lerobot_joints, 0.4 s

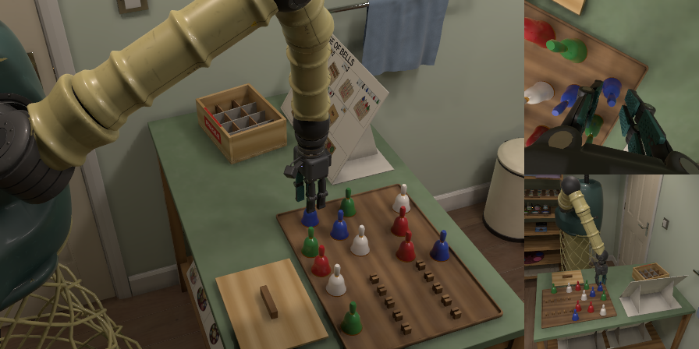R joints 124 22 10 109 -55 -25 54, 682 -292 85, 0 0 -100, 25 97 0, 40. Torso joints 737. Base. Camera -190 -1130 1125, 51 59 -62, 74 -67 -4
{"j1.pos": 123.7, "j2.pos": 21.9, "j3.pos": 9.8, "j4.pos": 108.6, "j5.pos": -55.3, "j6.pos": -25.0, "j7.pos": 54.4, "grip.pos": 35, "t1.pos": 736.9, "forward.pos": 0.0, "left.pos": 0.0, "turn_left.pos": 0.0}

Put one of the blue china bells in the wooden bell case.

{"j1.pos": 123.0, "j2.pos": 21.4, "j3.pos": 9.5, "j4.pos": 108.4, "j5.pos": -55.5, "j6.pos": -23.9, "j7.pos": 54.7, "grip.pos": 35, "t1.pos": 736.8, "forward.pos": 0.0, "left.pos": 0.0, "turn_left.pos": 0.0}
